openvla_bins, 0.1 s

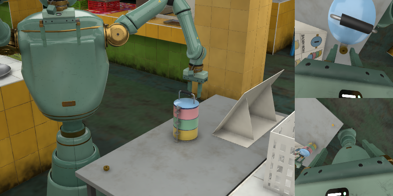R -312 -204 1327, 1 92 40, -98 9 -17, 110. L 229 -20 1762, 1 92 40, -82 -22 53, 38. Base. Camera 1661, -1 -92 -40

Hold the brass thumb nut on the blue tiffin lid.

128 128 128 128 128 128 255 128 128 128 129 89 111 89 128 128 128
